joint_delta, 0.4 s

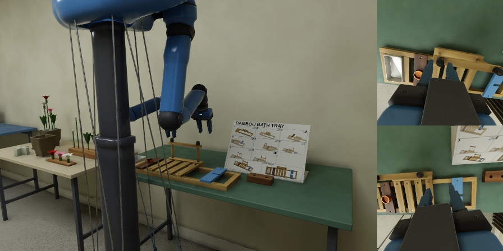R joints -8 -24 138 0 -94 0, 346 -179 1044, 34 4 -94, 14 -99 0, 44. L joints -27 -8 116 -5 -100 28, 385 79 984, 16 1 -99, 3 -100 0, 34. Torso joints 841. Base. Camera -854 -849 1306, 83 54 -17, 54 -84 -2

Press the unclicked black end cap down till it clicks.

R500500500500500500500 L530559447541411480500 B500500500
